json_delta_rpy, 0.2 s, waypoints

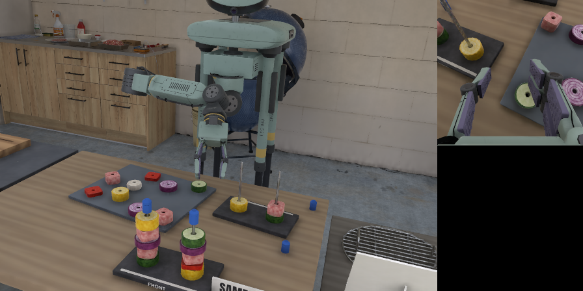R 736 119 75, 70 20 -68, 28 -96 0, 57. Base. Camera 1672 429 526, -89 -28 -35, -31 95 5

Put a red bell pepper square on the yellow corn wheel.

{"arm": {"position": {"x": -7.4, "y": -54.5, "z": 3.0}, "rotation": {"roll": -1.8, "pitch": 5.7, "yaw": -2.6}}, "base": {"forward": -0.1, "left": 0.0, "turn_left": 0.0}}
